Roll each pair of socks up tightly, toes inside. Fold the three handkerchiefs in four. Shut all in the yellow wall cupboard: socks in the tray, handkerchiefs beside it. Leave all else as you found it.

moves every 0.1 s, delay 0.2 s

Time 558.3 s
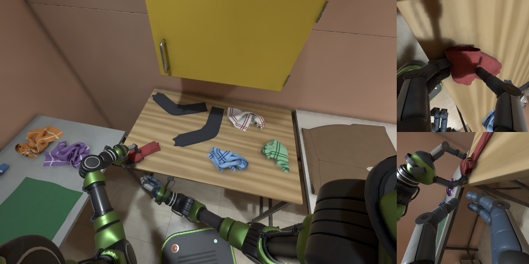C555 R437699320421514560539587530014t500484646i512515647m488516646e549659253 L417698350522591536549458577045t500532645i512469646m488469646e439659242 E491554

L501500501503500498500t500494499i500506499m500506499
L501500500503500498500t500494499i500506499m500506499
L501500500503500498500i500505500
L501500500503500498500t500496499i500504500m500504500
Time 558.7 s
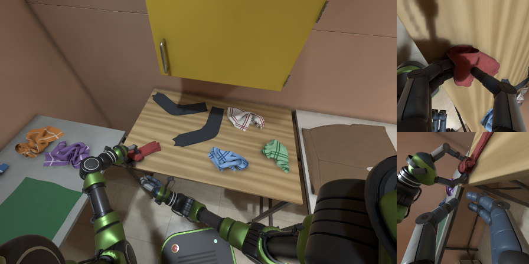C555 R437699320421514560539587530014t500484646i512515647m488516646e549659253 L418698351524589539548454575028t500522644i512477645m488477645e439659241 E491554

L501500500503500498500t500496500i500504500m500504500
L502500500503500499500i500504500m500504500
L501500499503500499500t500497500m500504500
L501500499503500499500t500496499i500504499m500504499
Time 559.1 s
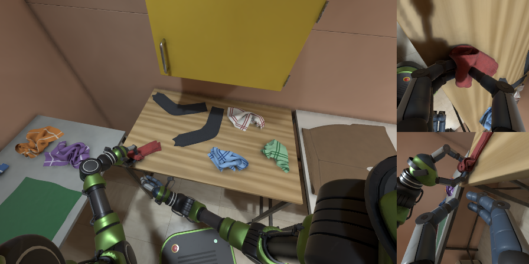C555 R437699320421514560539587530014t500484646i512515647m488516646e549659253 L418698351526587542547451574018t500517643i512482645m488482645e439659241 E491554

L501500499503500498500i500504499
Lt500496499m500503499
Li500503500m500503500
hold
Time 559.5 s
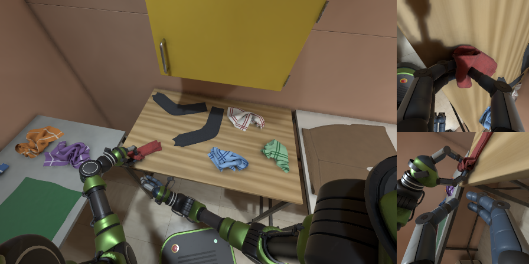C555 R437699320421514560539587530014t500484646i512515647m488516646e549659253 L418699351527585544546448572012t500514643i512485645m488485645e440659240 E491554

Li500503500m500503500
Lt500497499
Li500503499m500503499
Li500503499m500503499
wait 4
L501498500496501503500
L501496501492502505500
L502494502489502508500
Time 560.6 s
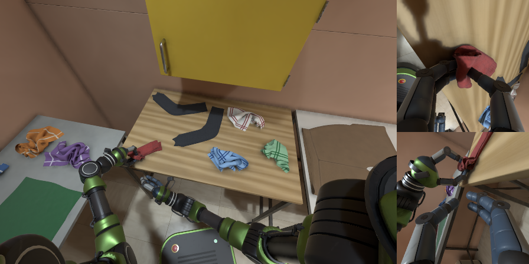C555 R437699320421514560539587530014t500484646i512515647m488516646e549659253 L418699351528585545545447571009t500513643i512487645m488487645e440659240 E491554

L502493502487503509500
L502493502486503509500
L502494502485503510500
L502494502485503510500
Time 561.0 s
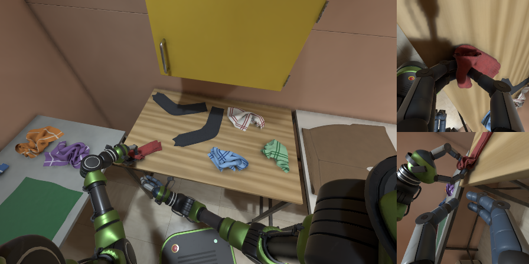C555 R437699320421514560539587530014t500484646i512515647m488516646e549659253 L418698352523591535550458575009t500513643i512487645m488487645e439659243 E491554

L503495503485504511500
L503495503485505512500
L503496504485506513500
L504496504484506513500
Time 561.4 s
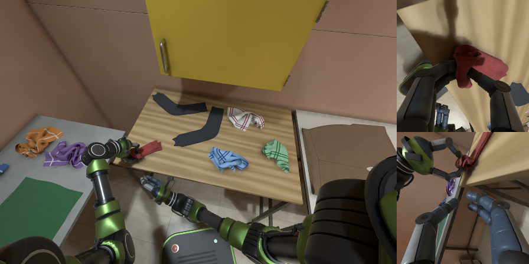C555 R437699320421514560539587530014t500484646i512515647m488516646e549659253 L419696352513597519557477579009t500513643i512487645m488487645e436658250 E491554

L504496504484506513500
L504496504484506513500
L504496504484506514500
L505497504484506514500
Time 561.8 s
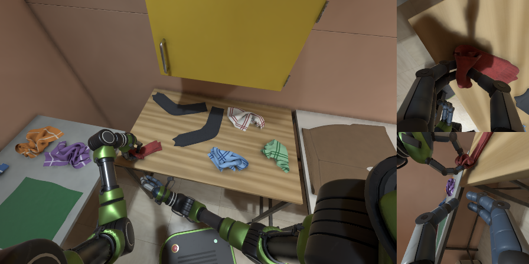C555 R437699320421514560539587530014t500484646i512515647m488516646e549659253 L419696353499600501564500577008t500513643i512487645m488487645e435656259 E491554

L505498505484506514500
L505499504485506514500
L505499504486506515500
L505499503487506516500
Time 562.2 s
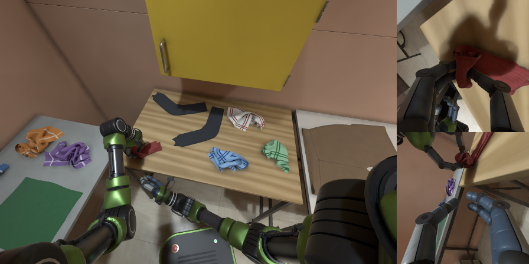C555 R437699320421514560539587530014t500484646i512515647m488516646e549659253 L420695354483597483567524570008t500512643i512487645m488487645e436653268 E491554

L505499503487506516500
L505499503487505515500
L504500503487505515500
L504501503488505514500t500497500
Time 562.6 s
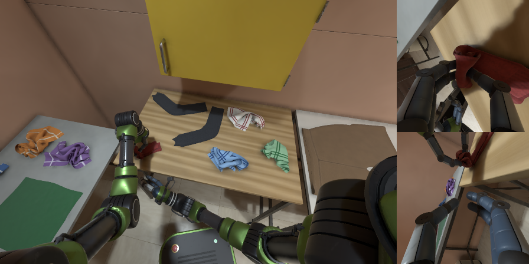C555 R437699320421514560539587530014t500484646i512515647m488516646e549659253 L421695355465589470566546560008t500512643i512487645m488487645e439649276 E491554

L504501503489505514500
L504501502489505513500i500503499m500503499
L504501502490505513500t500497499i500504499m500504499
L503501502490505512500
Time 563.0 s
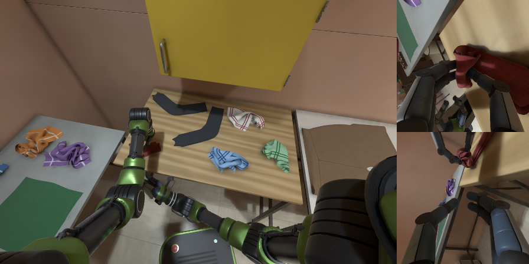C555 R437699320421514560539587530014t500484646i512515647m488516646e549659253 L422695356449577460559564548008t500512643i512487645m488487645e442645283 E491554

L504501501491504511500
L502500501494503508500t500497499
L502500500
hold
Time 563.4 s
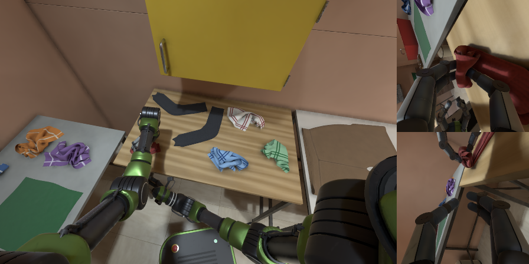C555 R437699320421514560539587530014t500484646i512515647m488516646e549659253 L422695357437564455552577537007t500511643i512487645m488488645e445641289 E491554

hold
hold
hold
hold
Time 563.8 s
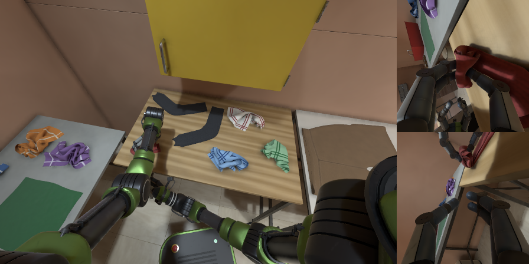C555 R437699320421514560539587530014t500484646i512515647m488516646e549659253 L423696357434560454549580534007t500511643i512488645m488488645e446640290 E491554

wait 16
L501498499503500495500
L501497500507500490500
L501496500510500486500
L501496500511500485500
L502496500511500484500m500503499
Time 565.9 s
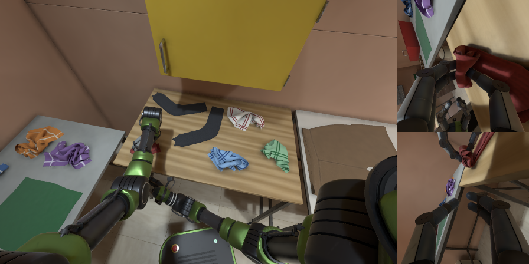C555 R437699320421514560539587530014t500484646i512515647m488516646e549659253 L423695357438566457554575538007t500511643i512488645m488488645e445642289 E491554

L502496501511500484500t500498499i500503499
L502497501511500484500t500500501i500501500m500501500
L502497501511499485500t500505502i500497501m500497501
L503497501509500486500t500507502i500494501m500494501
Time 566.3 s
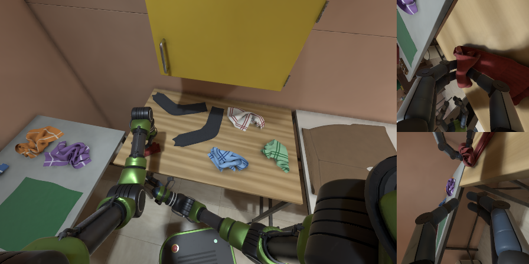C555 R437699320421514560539587530014t500484646i512515647m488516646e549659253 L424695358452581467567559546007t500512643i512488645m488488645e442646283 E491554

L504497502508500488500t500507501i500493501m500493501
L505498502508500489500t500507501i500494501m500494501
L505498503508500489500t500504500i500496500m500496500
L506499502508500489500t500504500i500496500m500496500
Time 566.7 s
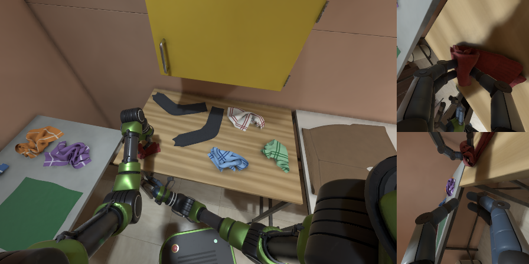C555 R437699320421514560539587530014t500484646i512515647m488516646e549659253 L425694359465591476575543551020t500519645i512482647m488482647e440648279 E491554

L505498503507500489500t500502500
L505498503508500489500
L505498503508500489500
L505499502508500489500
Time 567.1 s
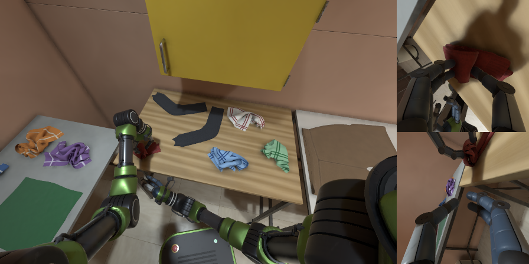C555 R437699320421514560539587530014t500484646i512515647m488516646e549659253 L427694360477596484579528555029t500523646i512478647m488478647e438649275 E491554

L505499502508500488500t500502500i500498500m500498500
L505499502508500488500
L504499502508499489500t500502500
L504499501506499492500
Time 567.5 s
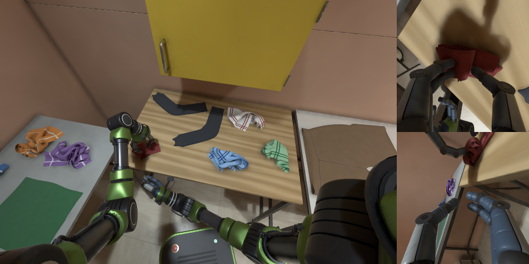C555 R437699320421514560539587530014t500484646i512515647m488516646e549659253 L429694362490599493582513556031t500524646i512476647m488477647e436651272 E491554

hold
hold
hold
hold
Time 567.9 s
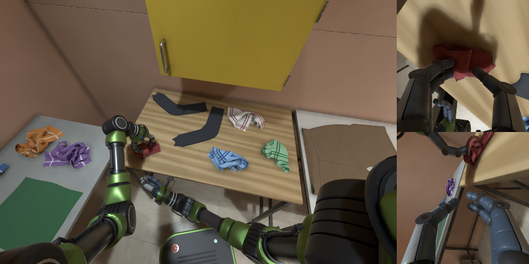C555 R437699320421514560539587530014t500484646i512515647m488516646e549659253 L430694363499600499582502558033t500526646i512475647m488476647e435652270 E491554

L500498499497501503500
L500496499495501507500t500499500i500501500m500501500
L500494499494501510500t500495499i500504499m500503499
L500493499493500510500t500499500i500501500m500501500
L500493499493500510500t500496499i500503499m500503499
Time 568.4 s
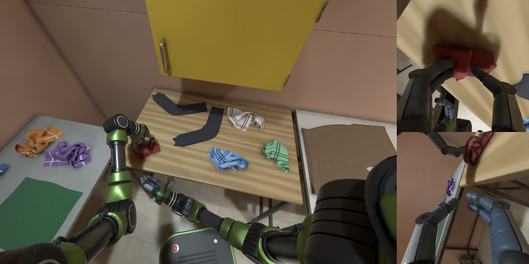C555 R437699320421514560539587530014t500484646i512515647m488516646e549659253 L430693362494600496582507557033t500525646i512476647m488476647e436651271 E491554

L500494499493500510500t500502500i500498500m500499500
L499495498493500510500
L498498497493500510500t500506500i500495500m500495500
L497499497494500510500
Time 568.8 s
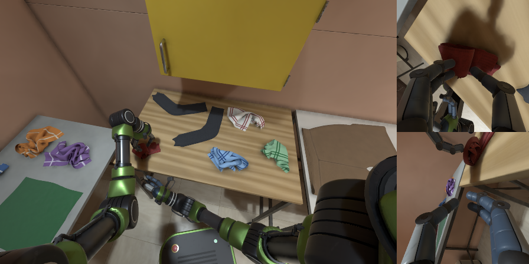C555 R437699320421514560539587530014t500484646i512515647m488516646e549659253 L430691362483598488581521556029t500523645i512477646m488477646e437650274 E491554

L497499497495500508500t500504500i500496500m500495500
L497499496498500504500t500503500i500497500
L496499496500500499500t500505500i500495500m500495500
L496500496503500496500
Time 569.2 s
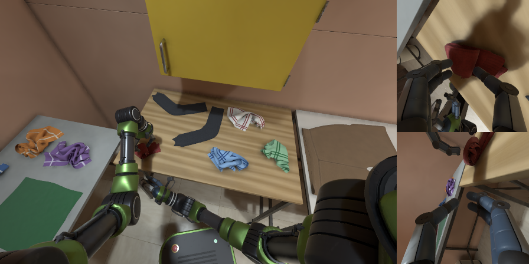C555 R437699320421514560539587530014t500484646i512515647m488516646e549659253 L428691361473595481578533554039t500528645i512473646m488472646e439649277 E491554

L496500496504500494500t500504500i500496500m500496500
L496500496505500494500t500504500i500496500m500496500
L496500496505500493500t500505500i500495500m500495500
L496501496505500493500i500495500m500495500
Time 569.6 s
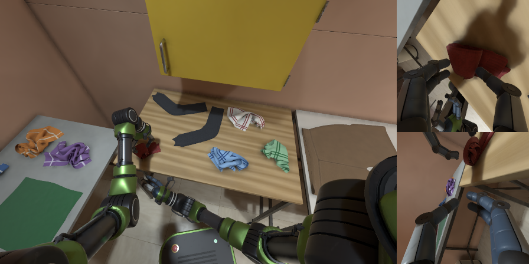C555 R437699320421514560539587530014t500484646i512515647m488516646e549659253 L427691360477596484579528554048t500533645i512468646m488468646e438649276 E491554

L496501496505500493500t500504500i500496500m500496500
L496500496505500494500t500504500i500496500m500496500
L496500496505500493500t500504500i500496500m500496500
L496502496505500492500t500504500i500496500
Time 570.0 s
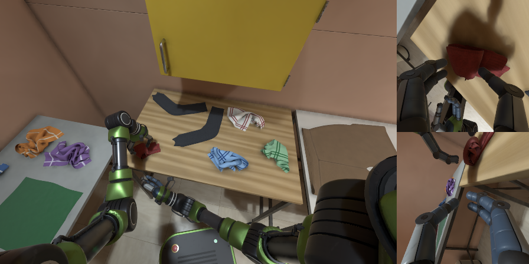C555 R437699320421514560539587530014t500484646i512515647m488516646e549659253 L426692359485598490581518556058t500538645i512463646m488463646e436651272 E491554

L496503497507500490500t500504500i500496500m500496500
L496505497508500489500
L497505496508500488500t500503500i500497500m500496500
L497505496508500488500
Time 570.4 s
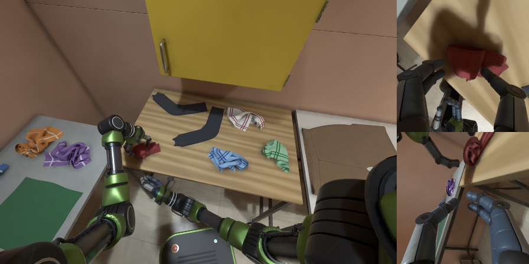C555 R437699320421514560539587530014t500484646i512515647m488516646e549659253 L425693359494600496582507557067t500543645i512459646m488459646e435652269 E491554

L497505497508500488500
L497506497509500488500
L499508498510500487500
L499508498510500486500
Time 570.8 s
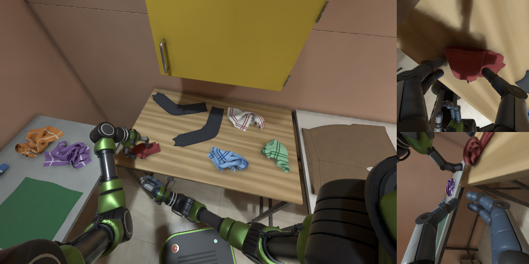C555 R437699320421514560539587530014t500484646i512515647m488516646e549659253 L424695358508600505582490556071t500545645i512457646m488456646e433653265 E491554

L499507498509500486500
L500505498507500490500
L500502499
hold
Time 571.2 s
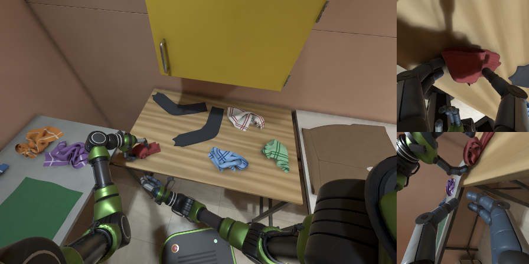C555 R437699320421514560539587530014t500484646i512515647m488516646e549659253 L423697358523596516579472554072t500545645i512457646m488456646e432655261 E491554

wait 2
L502500500t500497500i500502500m500502500
L502500500501500499500t500494500i500505500m500505500
L503500500501500498500t500498500i500501500m500501500
L502500500502499497500t500495500i500504500m500504500
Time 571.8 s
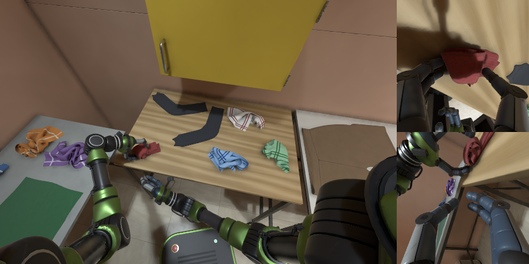C555 R437699320421514560539587530014t500484646i512515647m488516646e549659253 L423698358526595518578468554071t500544645i512457646m488456646e431655260 E491554

L502500500t500493500i500506500m500506500
L502500500502499498500
L502500500502500497500t500493500i500506500m500506500
L502500500503500497500t500494500i500506500m500506500
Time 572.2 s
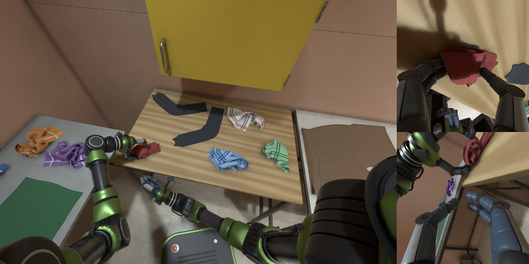C555 R437699320421514560539587530014t500484646i512515647m488516646e549659253 L424698358529594520577465554060t500538645i512461646m488461646e431655260 E491554

L501500500503500497500t500494499i500506499m500506499
L501500499503500497500t500494499i500506499m500506499
L501500499502500496500t500495499i500506500m500506500
L501500499502500496500t500496499i500505500m500505500
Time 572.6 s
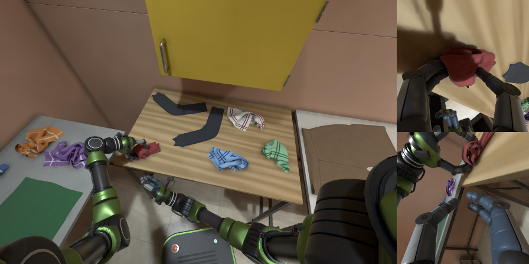C555 R437699320421514560539587530014t500484646i512515647m488516646e549659253 L425698359531592522576462553046t500531645i512468646m488468646e431655259 E491554

L501500499502500496500t500496500i500505500m500504500
L501500499503500497500t500496500i500504500m500504500
L501500499503500497500t500496500i500504500m500504500
Lt500496500i500504500m500504500
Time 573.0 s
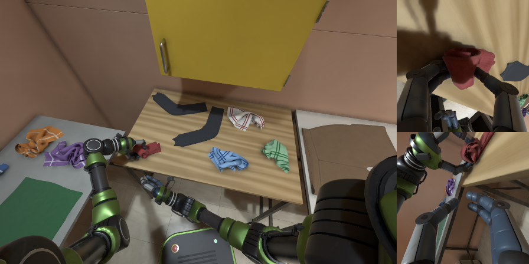C555 R437699320421514560539587530014t500484646i512515647m488516646e549659253 L425698359535590524574457552035t500525644i512474646m488474646e431655259 E491554

L501500500502500498500i500504500m500504500
L501500500502500498500t500497500i500504500m500504500
L501500499502500497500t500497499i500504499
Lt500496499m500503499
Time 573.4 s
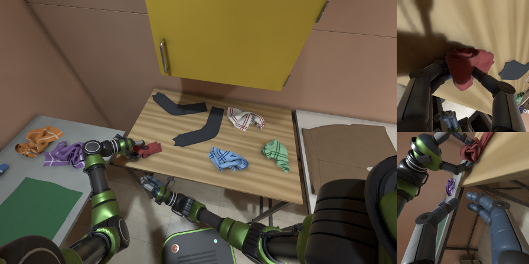C555 R437699320421514560539587530014t500484646i512515647m488516646e549659253 L425698359538589527573454551026t500521644i512478646m488478646e431655258 E491554

L501500499501500498500i500503499m500503499
L501499500501500498500i500502500
Lt500498500i500502500m500502500
L500499499501500499500m500502500
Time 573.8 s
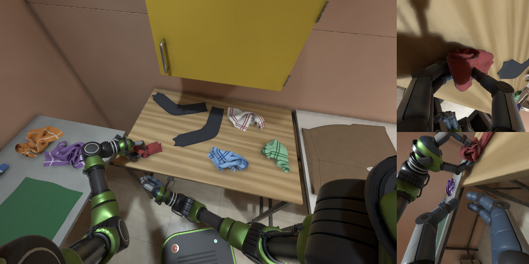C555 R437699320421514560539587530014t500484646i512515647m488516646e549659253 L425699359540587528571451550019t500518643i512482645m488481645e431655258 E491554

Lt500498500i500502500
Lt500498500m500502500
Li500502500m500502500
Lt500498500i500502500
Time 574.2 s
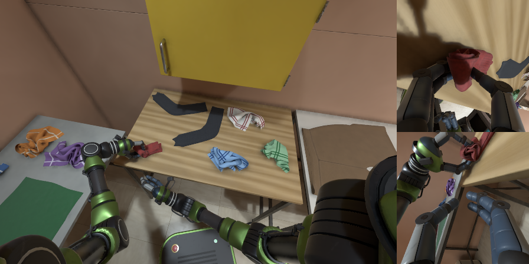C555 R437699320421514560539587530014t500484646i512515647m488516646e549659253 L425699359542586529571449549016t500516644i512483645m488483645e431655258 E491554

Lt500498500i500502500m500503500
Lt500497500i500502500
Li500503500
Lt500497499m500503499
Lt500496499i500503499
Li500503499m500504499
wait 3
L501498500498500504500
L502496501495501508500
L503495501493501511500
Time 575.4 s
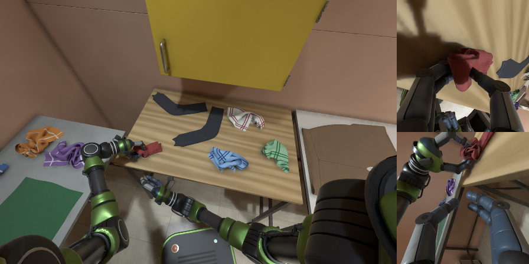C555 R437699320421514560539587530014t500484646i512515647m488516646e549659253 L425699359542586529571449549011t500514644i512486646m488486645e431655258 E491554

L503494501491502512500
L503494501491502513500i500503499
L503494502490502514500
L503494502490502516500
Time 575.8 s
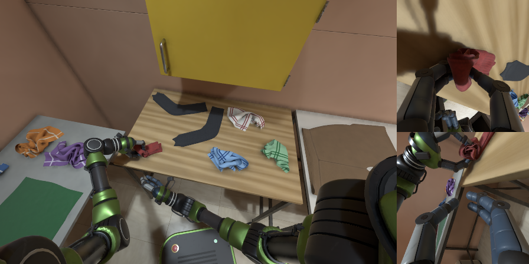C555 R437699320421514560539587530014t500484646i512515647m488516646e549659253 L425698359533592523576460551011t500514644i512486646m488486646e431655259 E491554

L504495502490502516500
L504495501490502517500
L505495502490503517500
L505495502490503518500
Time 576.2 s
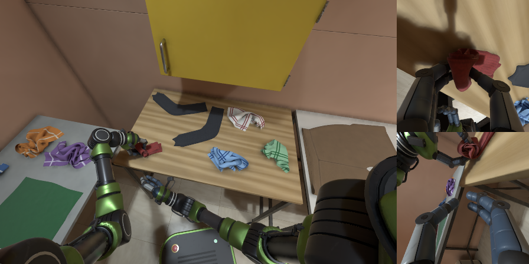C555 R437699320421514560539587530014t500484646i512515647m488516646e549659253 L426697359518598511582479553011t500514644i512486646m488486646e432654263 E491554

L506496501490503518500
L506497502490503518500t500497499
L506497502489503518500
L506498502489504518500
